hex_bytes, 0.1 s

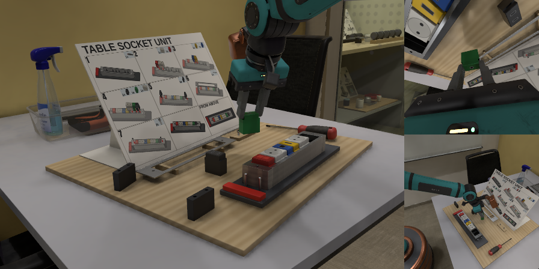R 99 212 826, -13 92 38, -95 0 -32, 34. Camera 335, -1 30 95, 100 3 0

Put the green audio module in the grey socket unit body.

83376F7D687F807931FFF
